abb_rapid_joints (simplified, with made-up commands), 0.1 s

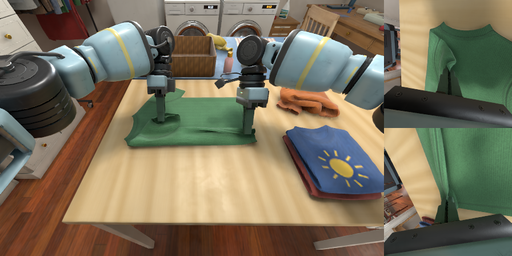R joints 129 21 -98 66 118 -108 -44, 538 -157 828, -52 -2 -85, 85 1 -52, 3. L joints 129 5 -102 40 -60 112 -52, 580 102 835, -53 0 -85, 85 1 -53, 4. Torso joints 274. Base. Camera 232 1 1172, 67 1 -75, 2 -100 0
T_ROB_R: MoveAbsJ [129.2,21.4,-98.3,66.2,118.0,-108.2,-44.0], v10, fine, tool0;
T_ROB_R: g_MoveTo 3.5;
T_ROB_L: MoveAbsJ [129.4,4.8,-101.9,40.1,-59.9,111.9,-52.0], v10, fine, tool0;
T_ROB_L: g_MoveTo 3.7;
Set_torso [274.0];
Set_base [0.0,0.0,0.0];

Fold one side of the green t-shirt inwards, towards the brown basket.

T_ROB_R: MoveAbsJ [129.4,20.9,-99.3,65.1,118.5,-108.2,-44.7], v50, fine, tool0;
T_ROB_R: g_MoveTo 0.0;
T_ROB_L: MoveAbsJ [128.8,3.7,-102.1,37.4,-60.2,112.3,-53.6], v150, fine, tool0;
T_ROB_L: g_MoveTo 0.0;
Set_base [0.0,-0.1,0.0];
